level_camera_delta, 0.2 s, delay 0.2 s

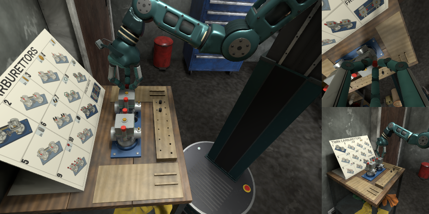R -87 385 473, 1 100 1, 83 -1 56, 16, tips 0 -17 152, 13 8 151, -14 8 152. Base. Camera 520, 5 72 69, 100 -8 0

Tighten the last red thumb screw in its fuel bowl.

R498500500499392500502t500500500i501501501m499501500 B500500500
